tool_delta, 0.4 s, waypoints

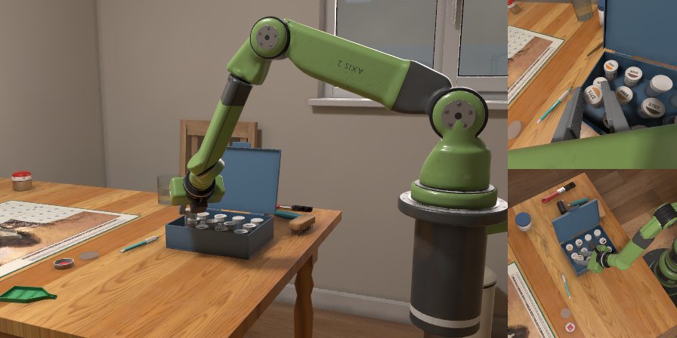R -151 311 1149, -25 59 77, 95 0 30, 29. Camera 1142, 0 18 98, 100 0 0

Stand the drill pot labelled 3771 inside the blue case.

R478500515500500500492
